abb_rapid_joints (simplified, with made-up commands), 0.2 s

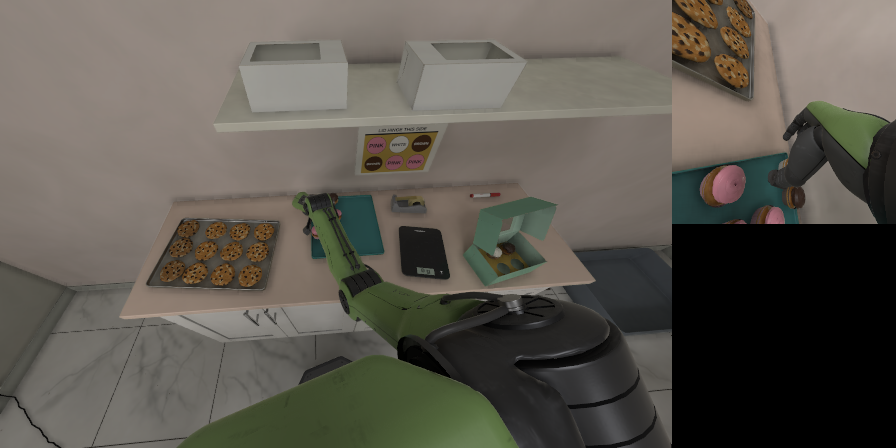R joints 28 -5 66 -48 -42, 676 -115 96, 29 -31 -90, 82 57 7, 35, tips 15 12 124, 15 81 125, 6 43 74, -10 40 66. Torso joints 919. Base. Camera 119 -25 765, 56 -20 -80, -34 -94 0
MoveAbsJ [28.4,-5.4,66.0,-47.6,-41.8], v10, fine, tool0;
g_MoveTo 35.2;
Set_thumb [15.3,12.1,124.0];
Set_index [15.3,81.0,125.4];
Set_middle [6.4,43.5,74.1];
Set_ring [-10.1,40.2,66.1];
Set_torso [918.5];
Set_base [0.0,0.0,0.0];

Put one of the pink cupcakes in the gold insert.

MoveAbsJ [28.3,-5.4,66.2,-47.6,-41.7], v10, fine, tool0;
g_MoveTo 35.9;
Set_thumb [15.3,12.0,124.0];
Set_index [15.3,80.8,125.4];
Set_middle [6.4,43.5,74.2];
Set_ring [-10.1,39.9,65.8];
